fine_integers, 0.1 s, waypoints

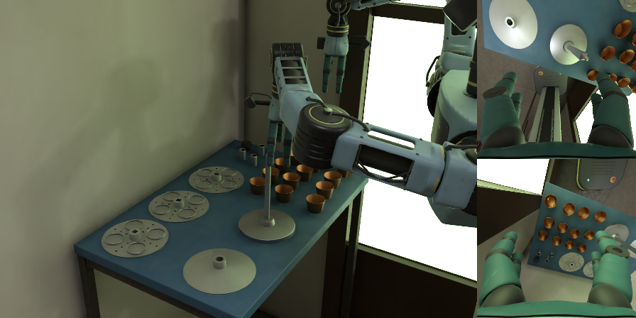R 362 -440 311, 0 0 -100, 0 100 0, 112, tips 19 -66 131, 19 66 131, -19 66 131, -19 -66 131. L 449 -71 257, 0 0 -100, 0 -100 0, 112, tips 19 66 131, 19 -66 131, -19 -66 131, -19 66 131. Base. Camera 284 1112 825, 20 -87 -45, -97 -22 0
36224,-43967,31052,-10,-31411,-16,11170,1857,-6583,13117,1857,6567,13123,-1857,6567,13123,-1857,-6567,13123,44902,-7074,25671,-31409,-14,14,11170,1857,6611,13104,1857,-6611,13102,-1857,-6611,13102,-1857,6615,13101,0,0,0

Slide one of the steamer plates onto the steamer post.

36224,-43967,31052,-10,-31411,-16,11170,1857,-6583,13117,1857,6567,13123,-1857,6567,13123,-1857,-6567,13123,44902,-7074,25671,-31409,-14,14,11170,1857,6611,13104,1857,-6611,13102,-1857,-6611,13102,-1857,6615,13101,0,0,0
